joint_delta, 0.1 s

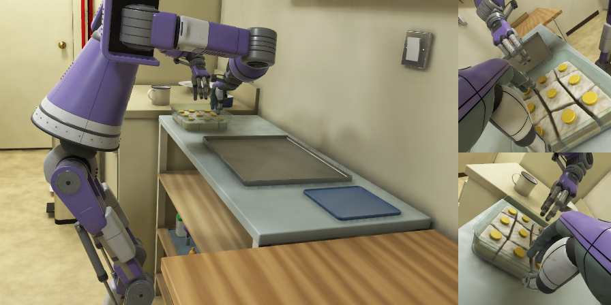R joints 105 5 -107 91 96 -22 -14, 374 229 98, -1 24 -97, -5 97 24, 24, tips 15 27 124, 23 66 125, 7 66 125, -10 40 66. L joints 85 82 -85 67 -35 87 66, 362 452 97, 2 -25 -97, -6 97 -25, 96, tips 15 12 123, 24 -103 125, 6 -106 126, -10 -40 66. Torso joints 478. Base. Camera -95 -1388 441, 30 91 -29, 95 -29 7

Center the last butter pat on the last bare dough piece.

R499502501501501501498499t500500500i500500500m500500500r500500499 L501500500503499499503500t500500500i500498500m500500500r500500500 B496513514
